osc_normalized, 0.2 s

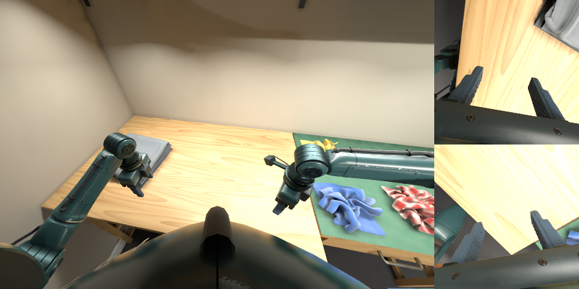R 319 -208 941, 0 1 -100, 81 -58 0, 70. L 397 274 907, -2 1 -100, 99 -10 -2, 70. Base. Head 0 45. Camera 111 0 1410, 71 0 -71, 0 -100 0

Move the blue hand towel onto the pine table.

[0.000, 0.000, 0.000, 0.000, 0.000, 0.000, -0.28, 0.000, 0.000, 0.000, 0.000, 0.000, 0.000, -0.27, -0.015, -0.087, -0.007, 0.000, 0.000]
